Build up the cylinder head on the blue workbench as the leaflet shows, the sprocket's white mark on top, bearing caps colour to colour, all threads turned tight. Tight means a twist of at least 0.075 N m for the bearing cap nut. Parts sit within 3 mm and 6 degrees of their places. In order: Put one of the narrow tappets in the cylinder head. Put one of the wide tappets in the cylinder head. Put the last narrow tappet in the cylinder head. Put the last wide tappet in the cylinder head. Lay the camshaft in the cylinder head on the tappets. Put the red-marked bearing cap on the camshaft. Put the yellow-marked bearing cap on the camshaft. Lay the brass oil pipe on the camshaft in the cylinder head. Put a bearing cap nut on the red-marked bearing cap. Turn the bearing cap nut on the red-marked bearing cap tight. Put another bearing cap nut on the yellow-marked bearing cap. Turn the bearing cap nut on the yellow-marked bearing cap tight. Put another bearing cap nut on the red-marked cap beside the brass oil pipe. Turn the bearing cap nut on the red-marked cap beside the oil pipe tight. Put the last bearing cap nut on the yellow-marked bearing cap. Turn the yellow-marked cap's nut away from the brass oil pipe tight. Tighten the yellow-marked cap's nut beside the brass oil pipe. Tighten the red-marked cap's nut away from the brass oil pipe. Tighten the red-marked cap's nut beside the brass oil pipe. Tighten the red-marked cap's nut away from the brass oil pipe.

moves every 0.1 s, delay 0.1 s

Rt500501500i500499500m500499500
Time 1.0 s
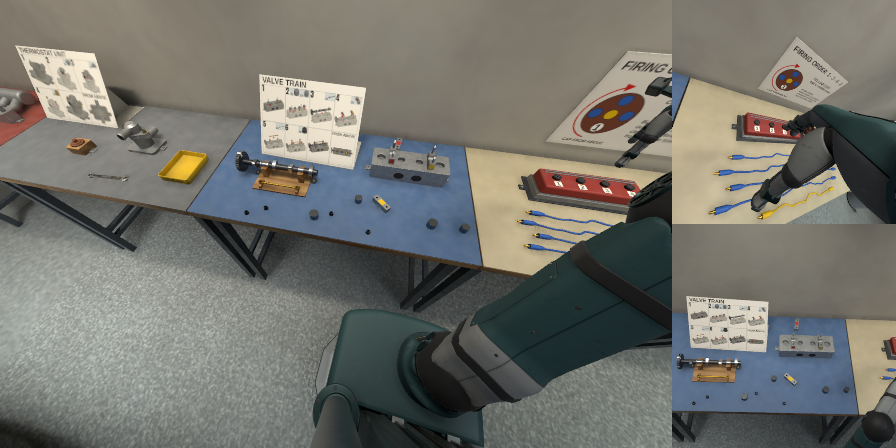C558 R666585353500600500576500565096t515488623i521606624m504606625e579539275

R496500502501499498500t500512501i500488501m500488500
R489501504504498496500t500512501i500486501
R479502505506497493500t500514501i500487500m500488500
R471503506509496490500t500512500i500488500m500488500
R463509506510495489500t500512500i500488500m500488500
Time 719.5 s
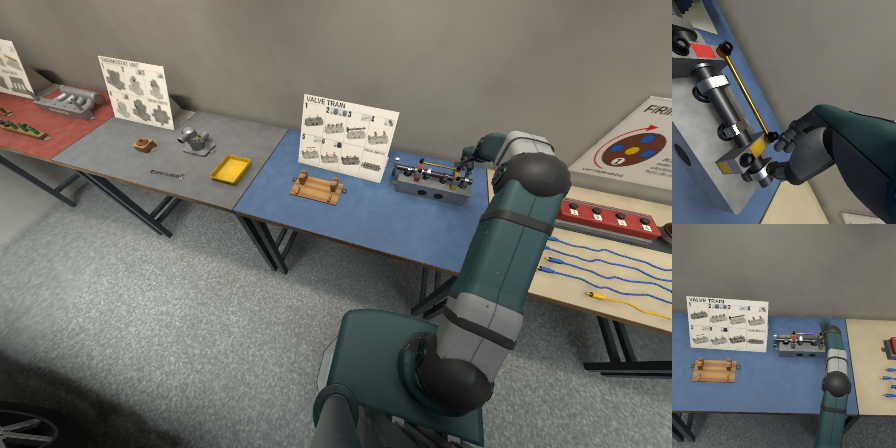C558 R630659416528596499509498600026t515525624i521563624m504569625e581571315

R499494498501502502500
R498498497501504503500
R497499495501506505500
R496499494501507506500
R495500493502507506500
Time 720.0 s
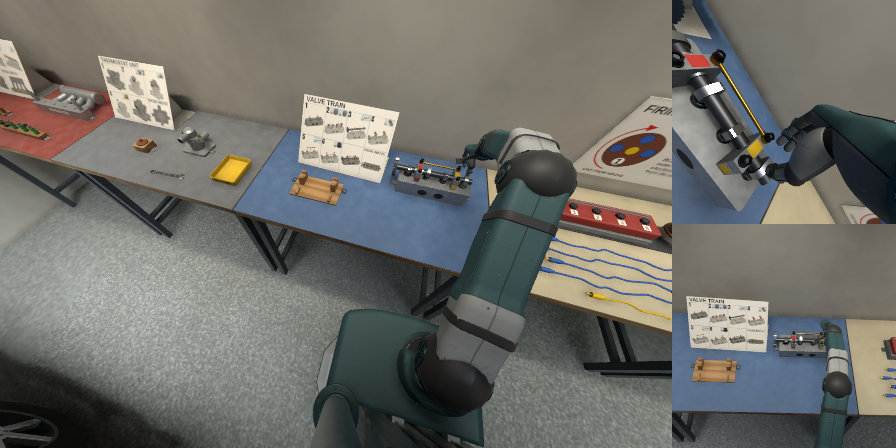C558 R629656415524597499515498599031t515523624i521570625m504570625e581569314

R495500493502507506500
R496500493502508506500
R496499494502508506500
R496499493501507506500
R495500493501507506500
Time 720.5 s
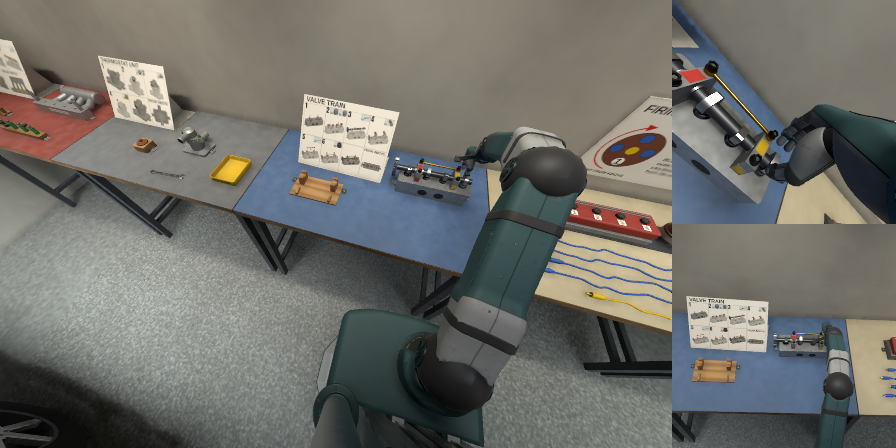C558 R626656412513599500529496596031t515523624i521570625m504570625e580565312

R495501493501508506500
R496500494502508506500
R497504495501507505500
R497513496501504503500
R498517498
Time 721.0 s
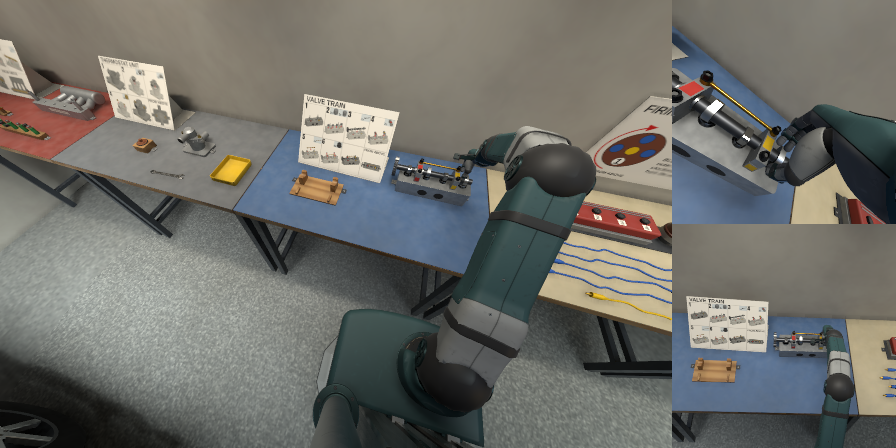C558 R624657408503600501542498591031t515523624i521570625m504570625e579563310

R499513499500501501500
R500506500
R501503500500500500500
hold
hold
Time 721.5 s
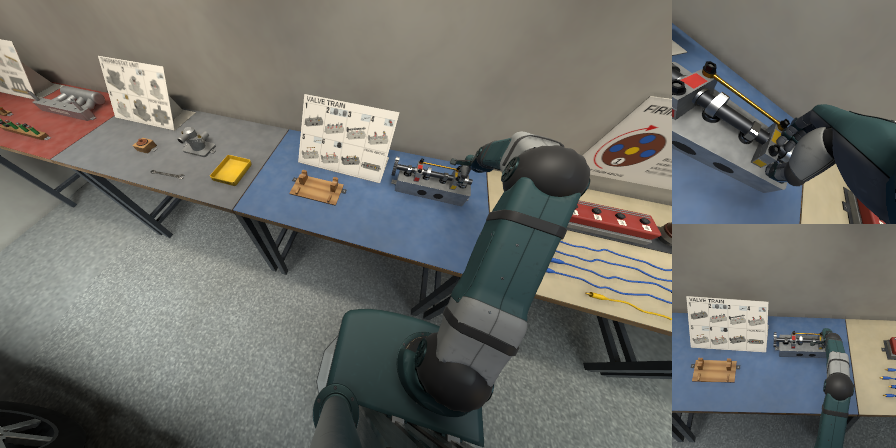C558 R623662408501600501544498590031t515523624i521570625m504570625e580565312

hold
Ri500493500
Ri500486497
Ri500484495
Ri500484495
Ri500485494
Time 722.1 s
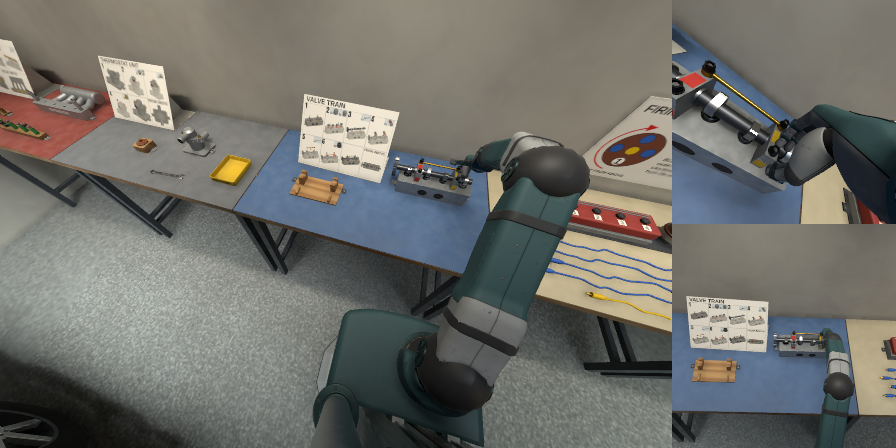C558 R623662408501600502543498590028t515523624i522563625m504570625e580565311

Ri500485494
Ri499485494
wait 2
R498501496
R499501495
R500501494
